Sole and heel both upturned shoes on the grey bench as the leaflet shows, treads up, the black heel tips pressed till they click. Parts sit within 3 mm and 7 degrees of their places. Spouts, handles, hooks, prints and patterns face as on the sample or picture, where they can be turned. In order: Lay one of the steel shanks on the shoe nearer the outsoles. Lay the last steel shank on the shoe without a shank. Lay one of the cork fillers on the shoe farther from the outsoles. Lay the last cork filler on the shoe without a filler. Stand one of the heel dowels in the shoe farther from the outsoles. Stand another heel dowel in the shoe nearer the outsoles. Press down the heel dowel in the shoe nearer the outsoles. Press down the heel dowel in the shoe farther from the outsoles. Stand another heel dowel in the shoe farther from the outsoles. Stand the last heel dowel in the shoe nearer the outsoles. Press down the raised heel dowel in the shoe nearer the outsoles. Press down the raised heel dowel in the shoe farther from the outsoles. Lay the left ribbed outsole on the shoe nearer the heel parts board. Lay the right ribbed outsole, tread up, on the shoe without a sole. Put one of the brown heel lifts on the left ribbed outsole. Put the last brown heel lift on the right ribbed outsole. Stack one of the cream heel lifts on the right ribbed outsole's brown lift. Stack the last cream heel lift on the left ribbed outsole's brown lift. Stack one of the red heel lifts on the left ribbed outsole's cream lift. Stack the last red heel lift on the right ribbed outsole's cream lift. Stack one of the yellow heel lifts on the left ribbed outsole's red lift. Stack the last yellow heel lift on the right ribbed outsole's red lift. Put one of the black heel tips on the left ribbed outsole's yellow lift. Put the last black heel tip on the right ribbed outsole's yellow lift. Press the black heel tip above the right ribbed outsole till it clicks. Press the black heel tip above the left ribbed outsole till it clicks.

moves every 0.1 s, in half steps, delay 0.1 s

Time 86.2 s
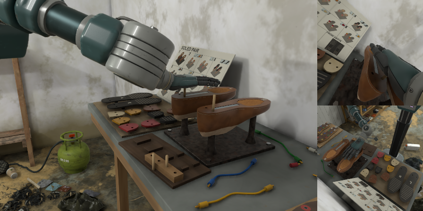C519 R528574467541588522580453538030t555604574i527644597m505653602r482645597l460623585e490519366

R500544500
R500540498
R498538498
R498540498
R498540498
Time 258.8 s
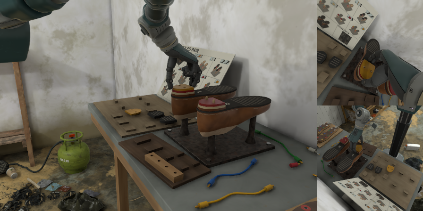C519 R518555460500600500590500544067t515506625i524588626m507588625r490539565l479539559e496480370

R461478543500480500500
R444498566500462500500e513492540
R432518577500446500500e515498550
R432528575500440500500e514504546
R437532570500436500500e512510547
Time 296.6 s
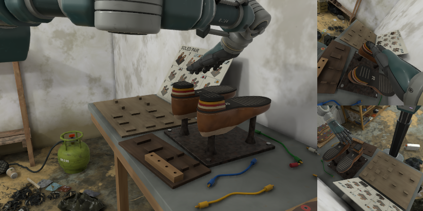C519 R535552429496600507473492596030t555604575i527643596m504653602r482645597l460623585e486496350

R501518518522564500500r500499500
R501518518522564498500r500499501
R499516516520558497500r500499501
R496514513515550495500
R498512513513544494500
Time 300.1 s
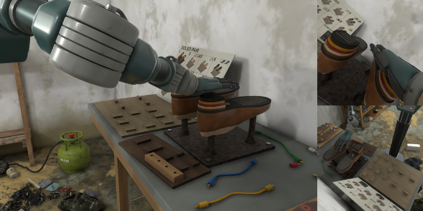C519 R538567442535589529571454554030t555603575i527643596m504653602r482645597l460623585e476510340

R491476516
R485492529
R469498558500500500500
R458498584
R450498600
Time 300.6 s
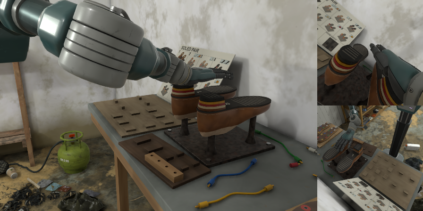C519 R534564450536589530571454553030t555603575i527643596m504653602r482645597l460623585e478512343

R449500604
R450506598e534544579
R456512587e527538576
R473522553
R487532520
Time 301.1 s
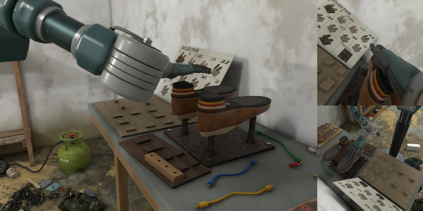C519 R522566476536588530571453553030t555603575i527643596m504653602r482645597l460623585e488525365

R496534501
R498530500
R496528501
R496528501
R496528501
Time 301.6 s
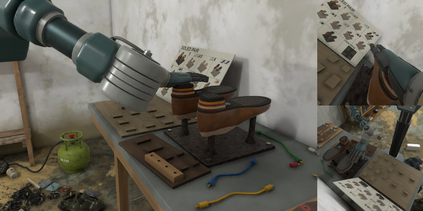C519 R521573476536588530571453553030t555603575i527643596m504653602r482645597l460623585e487529366

R496534501
R496540501
R498542500
R496542503
hold
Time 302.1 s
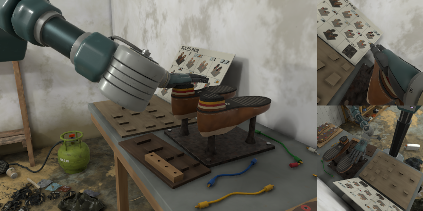C519 R521574476536589527570455555030t555603575i527643596m504653602r482645597l460623585e487529367

hold
R496528503e491512493
R496514503
R496484503
R490450502
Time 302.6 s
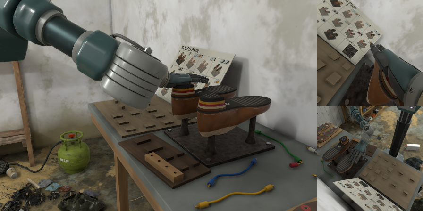C519 R521574476535590527571456555030t555603575i527643596m504653602r482645597l460623585e488528367

R468424493
R444422481e500472474
R427444476e498478476
R427466476
R444484481
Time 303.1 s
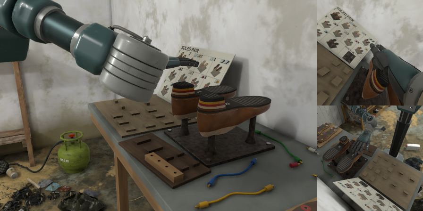C519 R508558471536588530571453553030t555603575i527643596m504653602r482645597l460623585e487523362

R464490490
R481496497
hold
R496500501
hold
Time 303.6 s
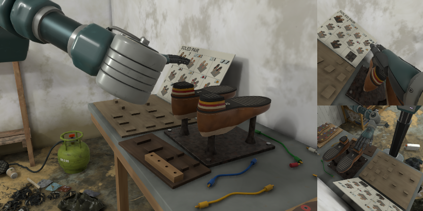C519 R504556470536588530571453553030t555603575i527643596m504653602r482645597l460623585e487524361

hold
hold
hold
hold
hold
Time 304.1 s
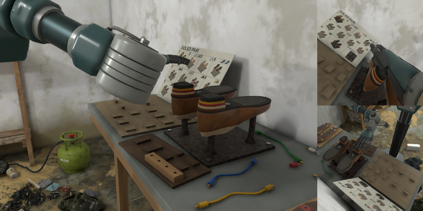C519 R504556470536588530571453553030t555603575i527643596m504653602r482645597l460623585e487524361

done
